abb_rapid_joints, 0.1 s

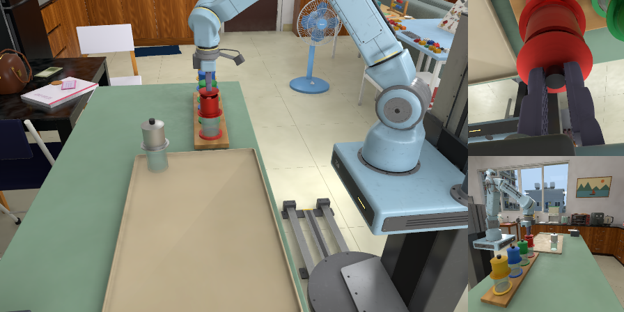R joints 40 34 23 93 -33 66 -29, 549 -222 1008, 1 -1 -100, -1 -100 1, 14. Torso joints 519. Base. Camera 587 825 1428, -9 -84 -54, -99 11 0
MoveAbsJ [39.8,33.7,23.1,92.9,-33.5,65.7,-28.6], vmax, fine, tool0;
g_MoveTo 14.3;
Set_torso [518.9];
Set_base [0.0,0.0,0.0];

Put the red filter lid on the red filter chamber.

MoveAbsJ [39.7,34.3,22.9,93.5,-33.3,64.4,-28.0], vmax, fine, tool0;
g_MoveTo 0.4;
